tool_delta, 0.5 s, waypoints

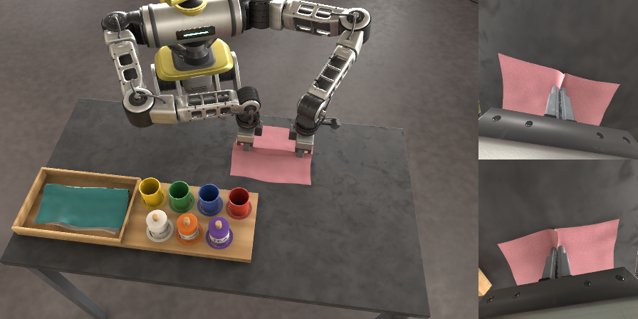R 23 990 730, 0 100 -1, 14 1 99, 2. L 190 990 705, -1 100 -1, -14 -1 -99, 2. Base. Camera 1003, 0 82 57, 100 0 0

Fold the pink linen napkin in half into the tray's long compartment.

R499500483500500500499 L501499484500500500499 B500500500
